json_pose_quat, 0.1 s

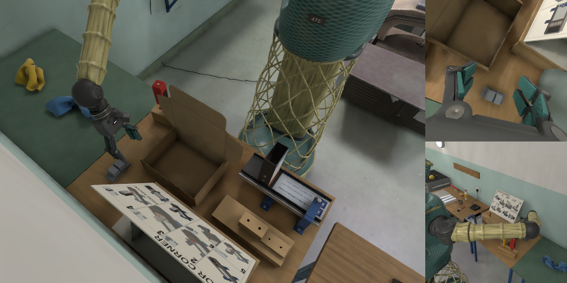R 831 -383 178, 5 37 -93, 99 10 9, 84. Base. Camera 1102 125 988, -46 -27 -84, -51 86 0
{"arm": {"position": [0.831, -0.383, 0.178], "rotation": [0.109, -0.654, -0.732, -0.159], "gripper": 0.084}, "base": [0.000, 0.000, 0.000]}

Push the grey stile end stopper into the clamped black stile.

{"arm": {"position": [0.851, -0.417, 0.141], "rotation": [0.130, -0.676, -0.706, -0.165]}}
